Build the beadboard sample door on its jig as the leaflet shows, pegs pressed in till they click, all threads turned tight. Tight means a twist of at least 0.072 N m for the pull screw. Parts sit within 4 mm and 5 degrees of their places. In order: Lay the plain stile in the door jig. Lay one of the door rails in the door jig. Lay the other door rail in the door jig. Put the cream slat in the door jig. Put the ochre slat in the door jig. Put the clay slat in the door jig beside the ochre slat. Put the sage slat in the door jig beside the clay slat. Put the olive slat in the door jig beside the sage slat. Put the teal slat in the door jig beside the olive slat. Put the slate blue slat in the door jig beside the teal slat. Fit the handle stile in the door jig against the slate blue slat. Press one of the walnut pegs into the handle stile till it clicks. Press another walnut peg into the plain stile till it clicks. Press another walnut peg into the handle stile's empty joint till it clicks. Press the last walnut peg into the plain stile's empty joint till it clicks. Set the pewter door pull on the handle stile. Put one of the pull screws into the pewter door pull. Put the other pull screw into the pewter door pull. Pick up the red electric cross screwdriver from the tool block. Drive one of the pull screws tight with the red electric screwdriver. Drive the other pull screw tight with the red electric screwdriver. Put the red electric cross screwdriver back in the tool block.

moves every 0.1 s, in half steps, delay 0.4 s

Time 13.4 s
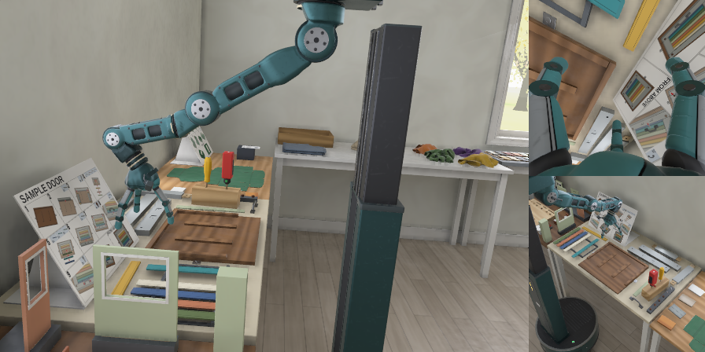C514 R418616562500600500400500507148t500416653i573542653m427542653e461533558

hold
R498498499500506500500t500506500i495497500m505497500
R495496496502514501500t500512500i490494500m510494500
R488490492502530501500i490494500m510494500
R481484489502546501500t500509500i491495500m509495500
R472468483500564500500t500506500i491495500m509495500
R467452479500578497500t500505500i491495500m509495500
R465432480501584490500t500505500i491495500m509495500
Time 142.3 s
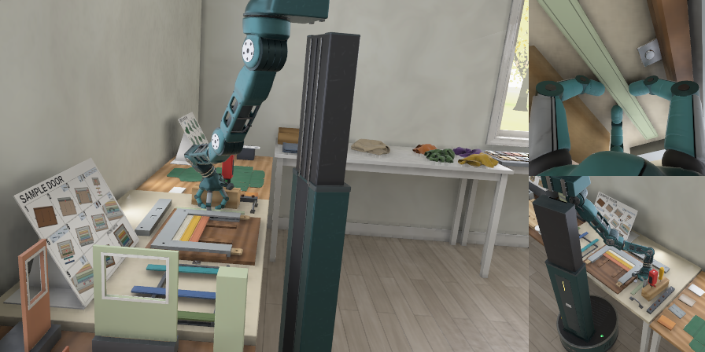C514 R456647676500600500413500451039t500472636i524514636m477514636e474565616

R501476498
R500462494
R501452487500498500500
R499448483
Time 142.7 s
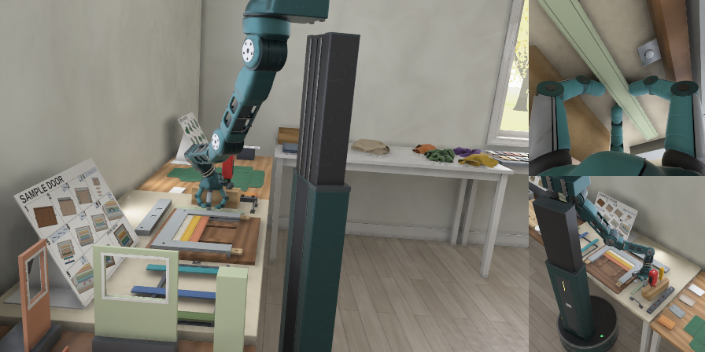C514 R456646676500600500413500451037t500473636i524514636m477513636e474565615

R500452479498496499500
R500462482
R500472484
R499486492
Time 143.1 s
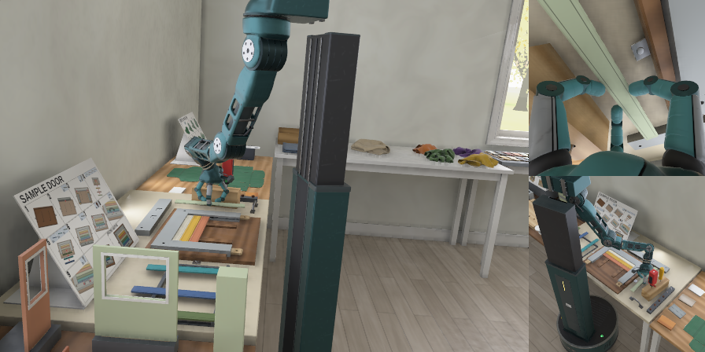C514 R456638674500600500413500450037t500473636i524514636m477513636e476567612

R500496497500498500500
R500500500
hold
hold
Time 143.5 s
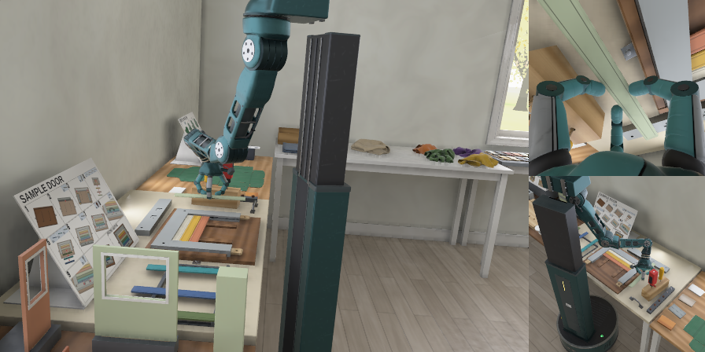C514 R456630671501600500414500449037t500473636i524514636m477513635e478570608

B495500506
B488500516
B478499529
B469499540
R504498498 B461498550
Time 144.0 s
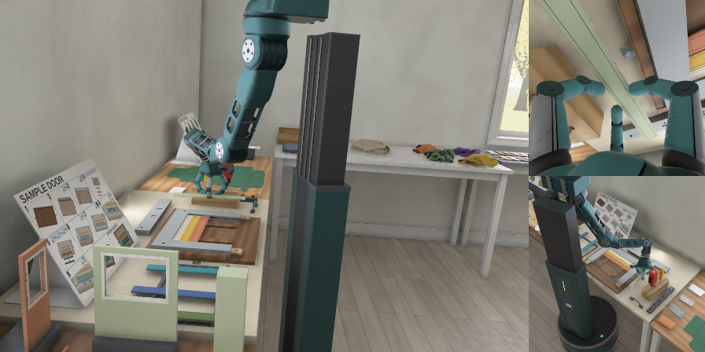C514 R456630671501600500415501448037t500473636i524514636m477513636e478570607

B454498559
B447497568
B442496573
B439495579
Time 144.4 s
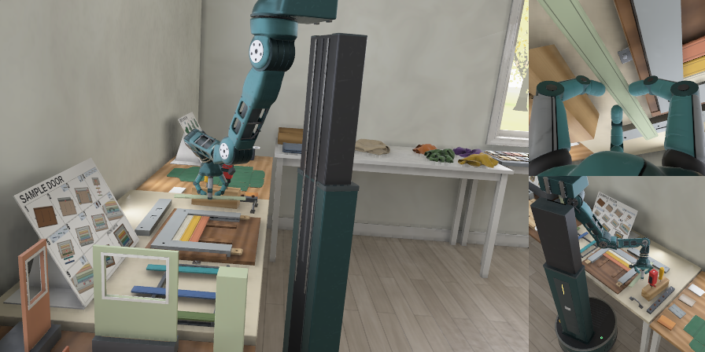C514 R457630668501600500418501442037t500473636i524514636m477513636e484570606

R502500501 B437495581
B435495582
B435495581
B437495579
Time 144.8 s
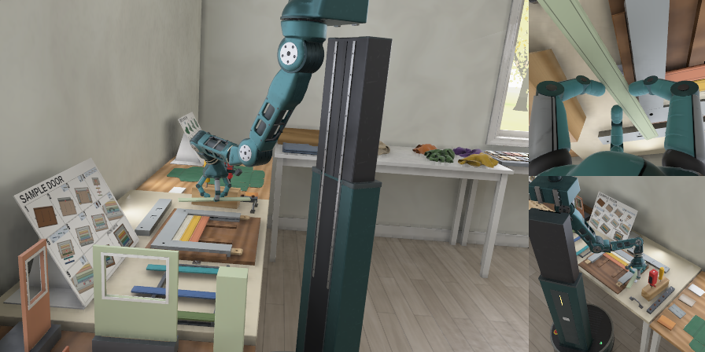C514 R462630661501600500431501428037t500473636i524514636m477513636e500570606

B440495575
B445496569
B450497562
B457497554
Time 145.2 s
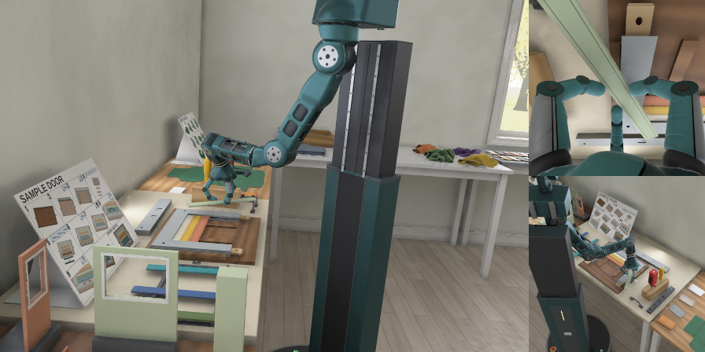C514 R470630654500600500450501414037t500473636i524514636m477513635e520570609

B464498545
R497500500 B472498534
B481499521
B491499511
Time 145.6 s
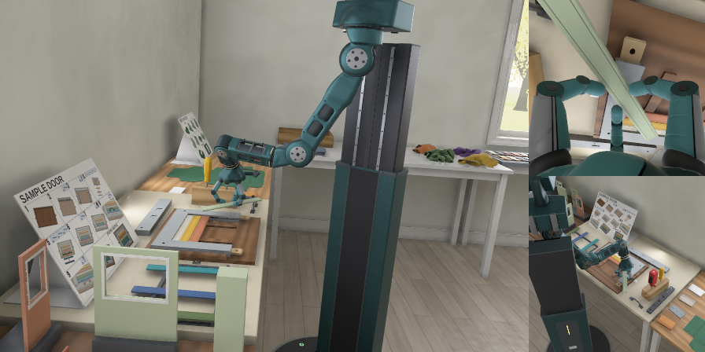C514 R478630650500600500469500405037t500473636i524514636m477513635e536570616

R498500499
hold
hold
hold
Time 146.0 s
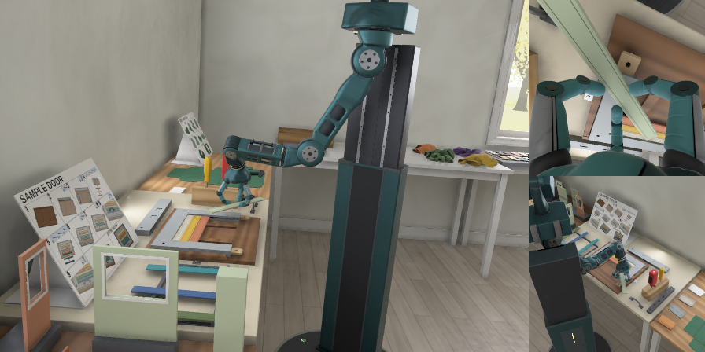C514 R483630649500600500479500402037t500473636i524514636m477513635e544570621

hold
R502500501
hold
hold
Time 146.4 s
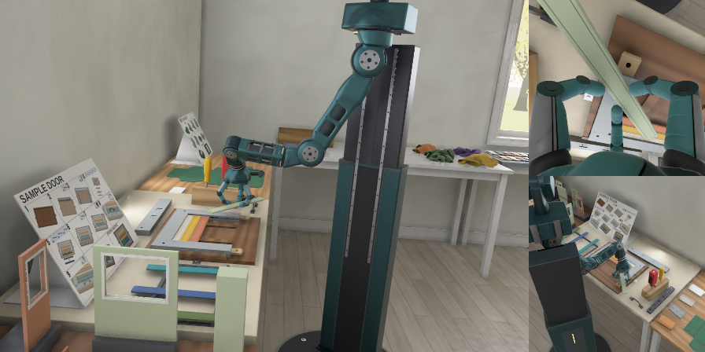C514 R482630648500600501479501402037t500473636i524514636m477513635e544570621

hold
hold
R503502497499506502500 B500500500
R504504490500516503500
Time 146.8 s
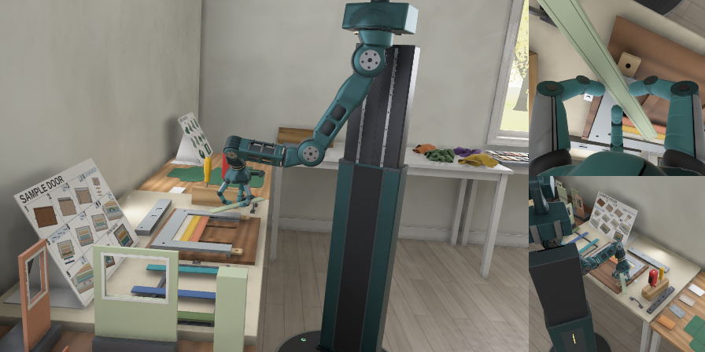C514 R483630649500600500480500402037t500473636i524514636m477513635e544570621

R507508480499528504500
R508510470496540507500
R513512461494552513500
R515514455493558517500
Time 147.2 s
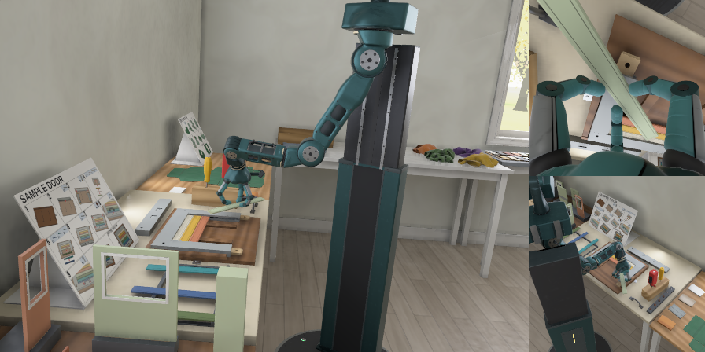C514 R483630648500600500478500402037t500473636i524514636m477513635e544570621

R518514455489560519500
R518510455485560524500
R520508456482558527500
R518504458479558527500
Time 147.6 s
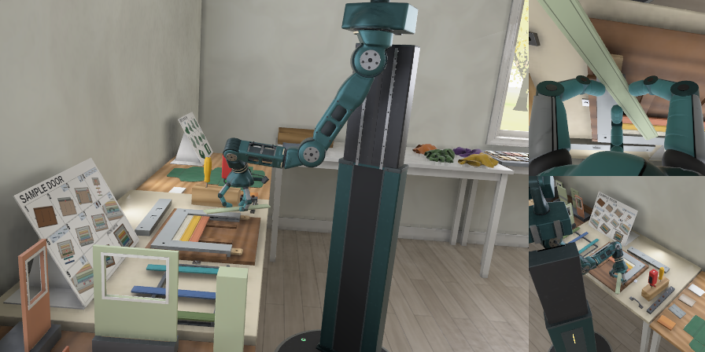C514 R484632642494600499453496412037t500473636i524514636m477513635e545570620

R520500459476558524500
R520500459473558522500
R520500459473558516500
R520500459472558510500
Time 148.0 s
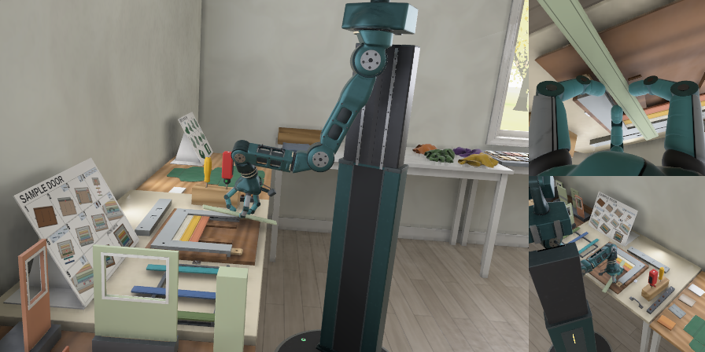C514 R487635633476597496423478440037t500473636i524514636m477513635e553574618

R517500459470558503500
R511502460471558496500
R505504464472558489500
R502506467475558483500
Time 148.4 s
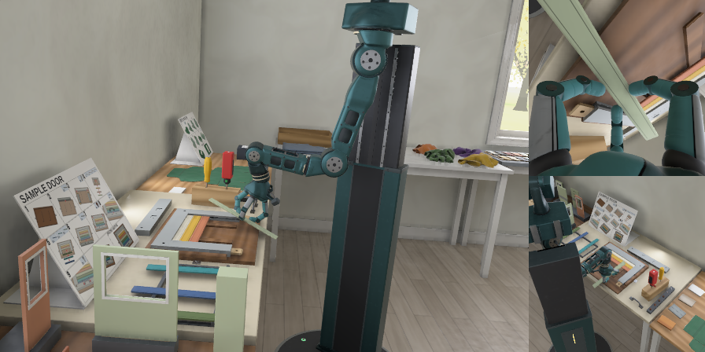C514 R491635624459591493411458482037t500473636i524514636m477513635e564577618

R498506472480558477500
R497506473483558471500
R495506475485558471500
R497508479488558471500
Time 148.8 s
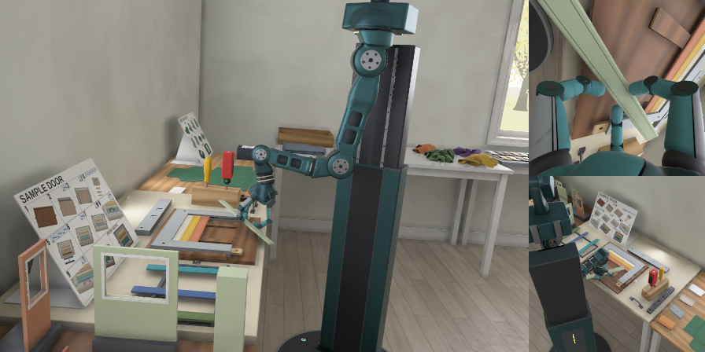C514 R493635615457590494412460528037t500473636i524514636m477513635e568578617

R499508483494552473500
R499506489497544479500
R501504493498532485500
R500502494499520492500
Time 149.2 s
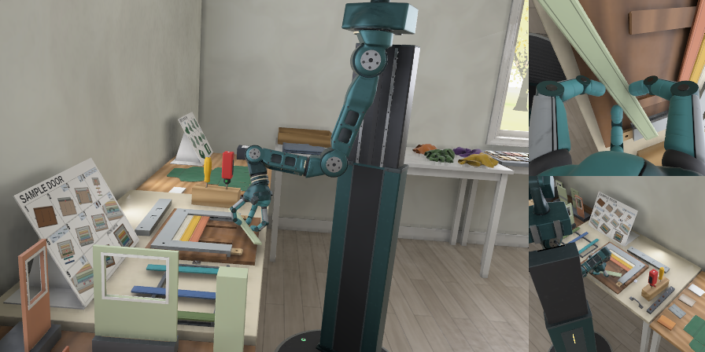C514 R493636610472596497427481566037t500473636i524514636m477513635e562577618

R500502497500510497500
hold
hold
hold
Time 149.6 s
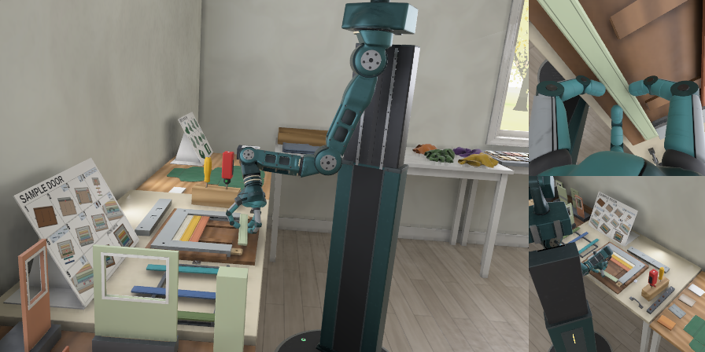C514 R493638607487599500450494586037t500473636i524514636m477513635e558575618

R499504502498498499500
R499508502500498497500
R497512500500500497500
R496514499
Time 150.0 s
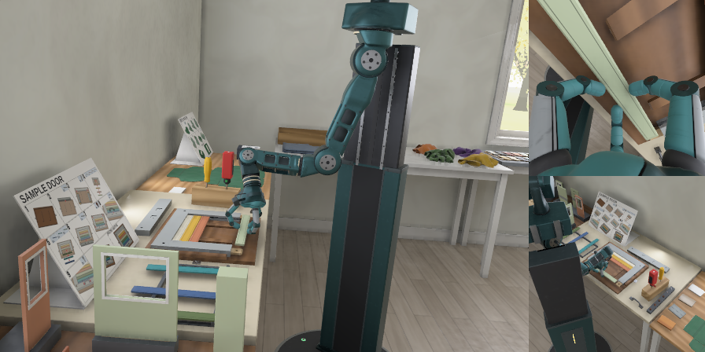C514 R493638607489599500454494589037t500473636i524514636m477513635e557575618

R494512500
R493508502500500500500
R492506501
R492502501
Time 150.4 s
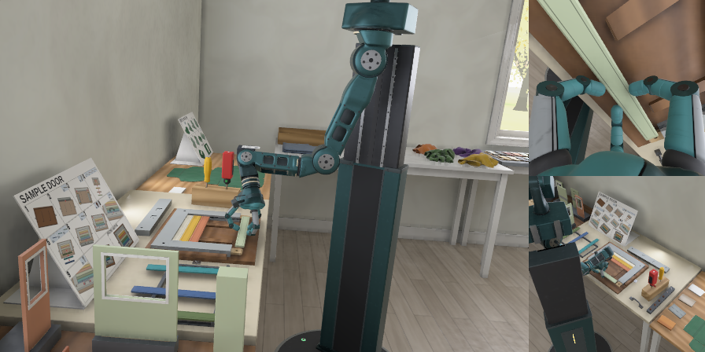C514 R493640607490600500453496588037t500473636i524514636m477513635e556575618

R490500499
R487500499
R483500501
R480500501
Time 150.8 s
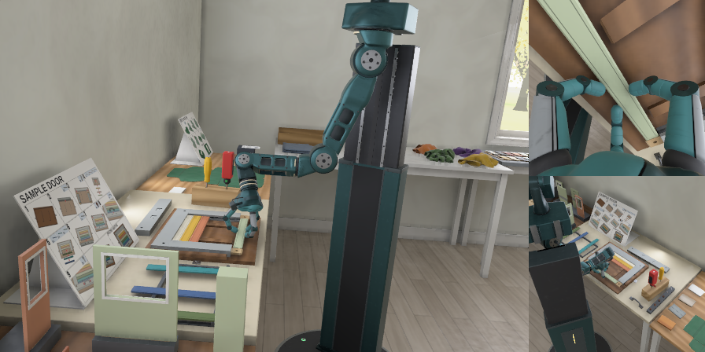C514 R491642607491600500453496588037t500473636i524514636m477513635e554574618

R473500500
R469500499
R466500499t500501500
R465500501
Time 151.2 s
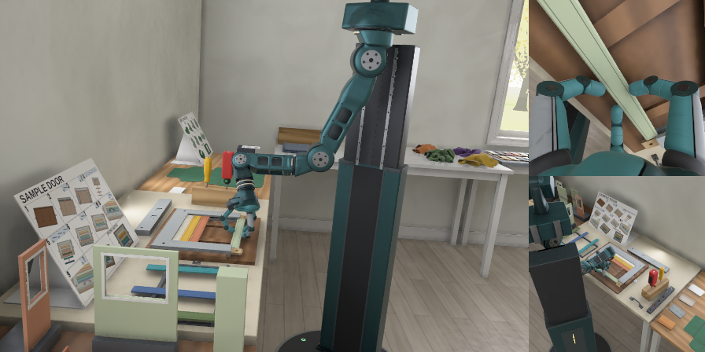C514 R489642607490600500454496588037t500473636i524514636m477513635e551573618

R465500501t500499500i499499500m501500500
R465500501t500497500i501501500m498501500
R467500501t500496501i503502501m496502501
R467500501500500506500t500496501i504502501m496503501
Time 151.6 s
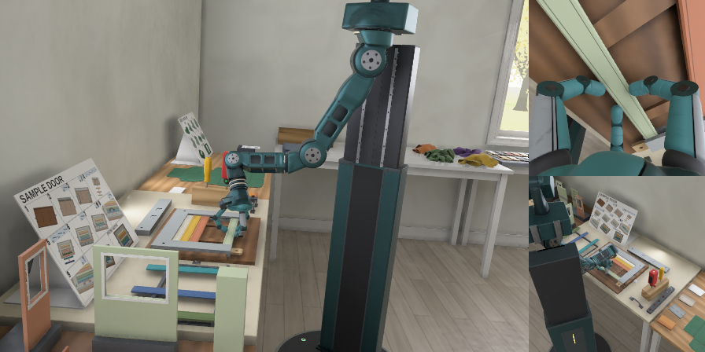C514 R482642607490600500453496588037t500473636i524514636m477513635e545570618

R472498499500500516500
R476498500500500524500t500499500
R476498500503500524500
R469496502501500520500
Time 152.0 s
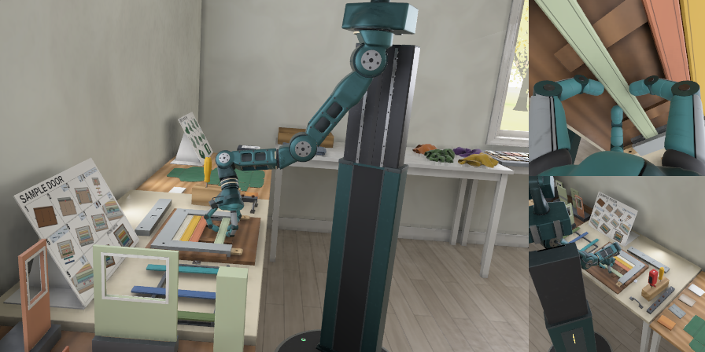C514 R475642607490600500454496588042t500470636i525514636m475514636e536566619

R467498501501500511500
R470500501
R479500500
R487498499
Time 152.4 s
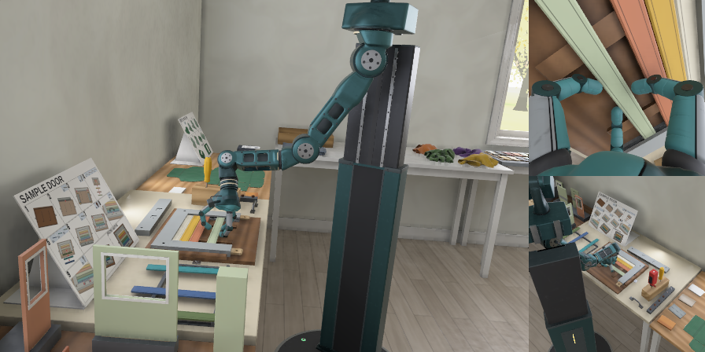C514 R469642608476597501455488588046t500468637i527516637m473516636e539567619

hold
R500500500
R500500500
hold
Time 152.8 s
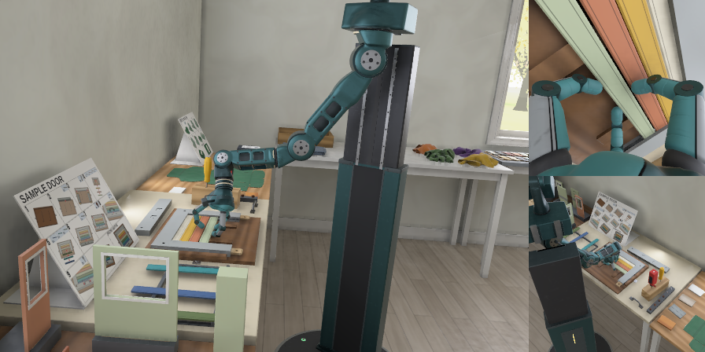C514 R463641608473596501455486588046t500468637i527516637m473516636e535565619

hold
hold
R503492500500500497500
R506482500499500492500
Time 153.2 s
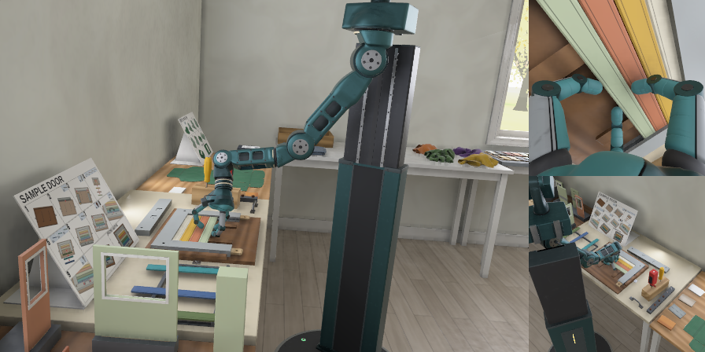C514 R463641608472596501455486588046t500468637i527516637m473516636e534564619

R504470498500500482500
R503462500500500473500
R502464501500500473500
R502474501499500477500
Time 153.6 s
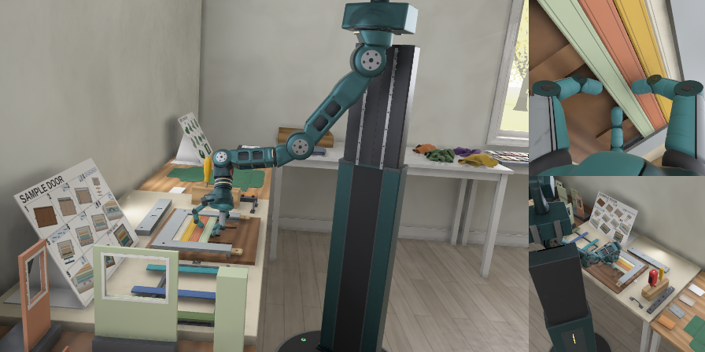C514 R463640608474597501455487588046t500468637i527516637m473516636e534564619

R500486500
R501494498500500494500
hold
hold
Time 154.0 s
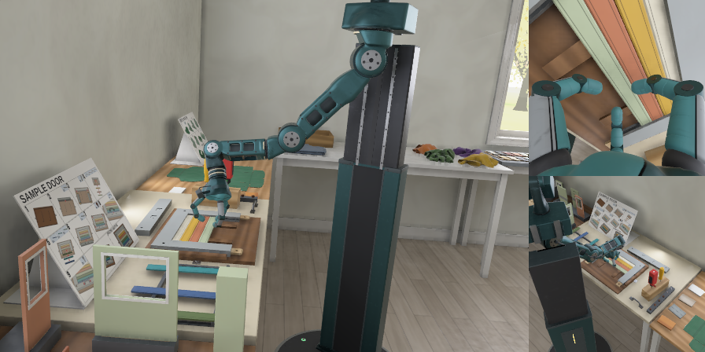C514 R464634608490600501453495588046t500468637i527516637m473516636e527559619

hold
Rt500494506i505503506m495503506
Rt500480514i519511515m481511515
Rt500462516i531518516m469518516
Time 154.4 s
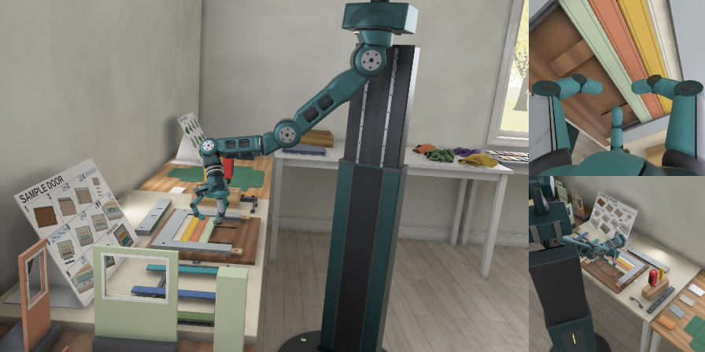C514 R465632608494600500453497588046t500468637i527516637m473516636e523555619

Rt500460510i535520510m464521510
Rt500470503i525514503
Rt500482499i517510499m483510499
hold
hold
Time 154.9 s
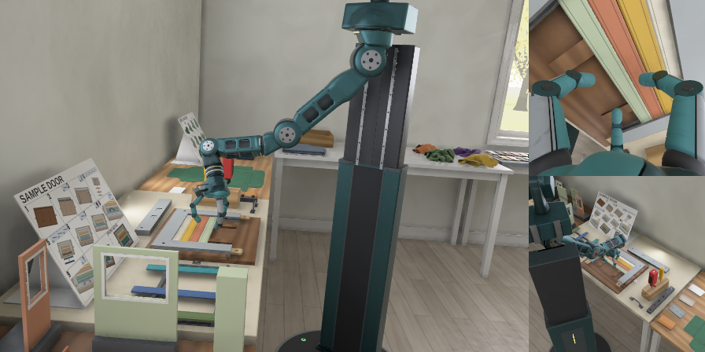C514 R465632608494600500453497588085t500449650i544525651m456525650e523555619

hold
Rt500501500
R502498489500502500500t500511500i495497500m505497500
R502498473500504497500t500513500i490494500m510494500
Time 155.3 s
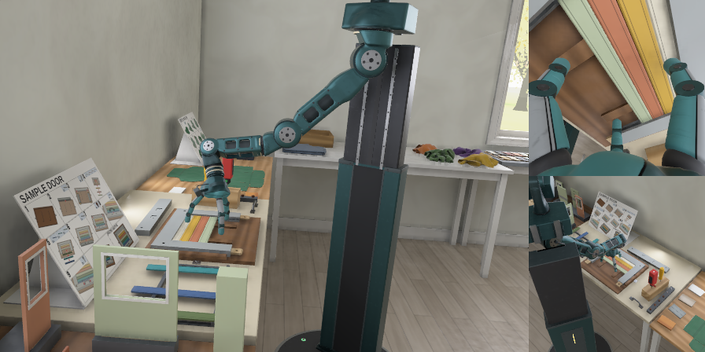C514 R465632608494600500453497588148t500417653i572541653m428541653e523555619

R507494450500508497500m510494500
R508490427500510494500t500507499i492495499m509495499
R515488404500514494500t500505500i491495500m509495500
R515484388498516496500t500504500i491495500m510494500
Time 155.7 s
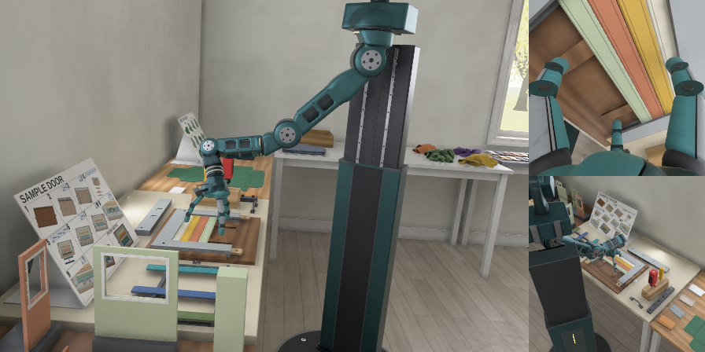C514 R465632607494600500454497589148t500419653i572542653m428541653e523556619

R518486383500518497500t500505500i490494500m511494500
R516486384498518499500t500506500i491495500m510494500
R514488396498516499500t500507500i491495500m510494500
R513490413498512499500t500508500i490494500m510494500
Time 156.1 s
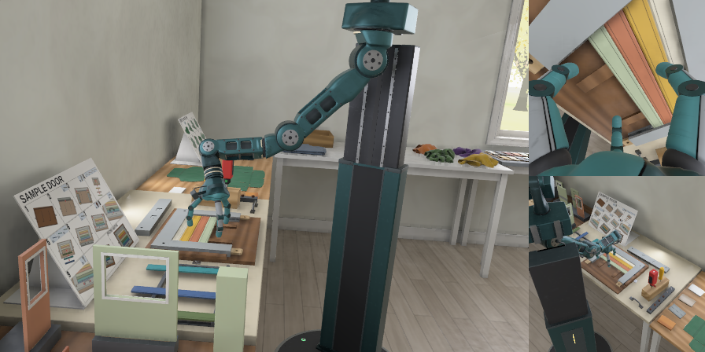C514 R466631593498600500460499592121t500432652i560535653m441534652e524557612

R507490440500508500500t500508500i490494500m510494500
R506494463499506502500t500508500i490494500m510494500
R502498483t500508500i490494500m510494500
R502500494t500509500i489494500m511494500
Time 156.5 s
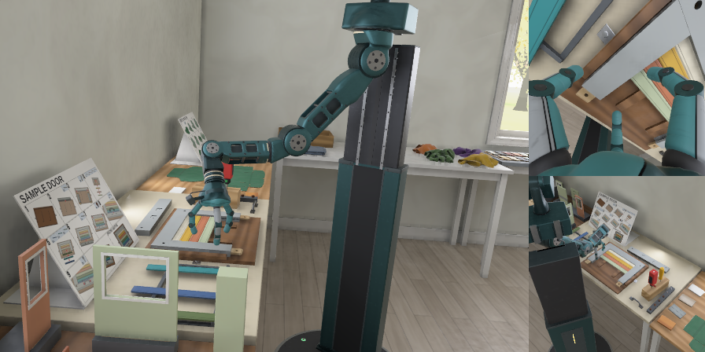C514 R470628569500600500472500596098t500438653i549528653m453527653e528558602

Rt500512500i490494500m505497500
Rt500512500i495497500m505497500
Rt500512500i496498500
Rt500502499i495497499m504497499 B502500500
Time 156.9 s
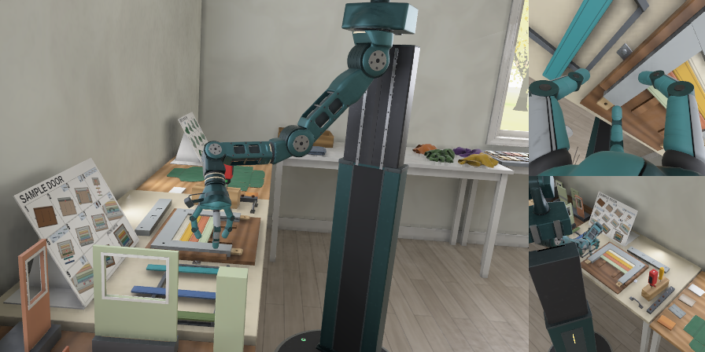C514 R471627560500600500476500597074t500448653i537522653m465520653e529558598

Rt500510497i485491494m515492495 B511500499
Rt500504500i500500499m501500500 B525500498
Rt500506499i495497498m505497498 B539500497
Rt500500502i508504503m493504503 B551500497
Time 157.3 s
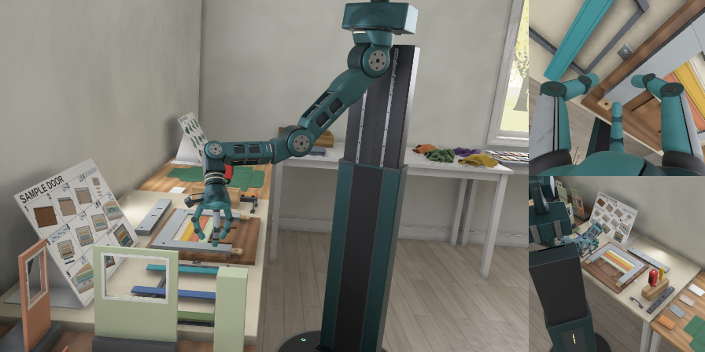C514 R471627560499600500476500597053t500462653i529517653m472516653e529558598

Rt500500501 B559500496
Rm495503502 B563500496
B562500495
B557500495
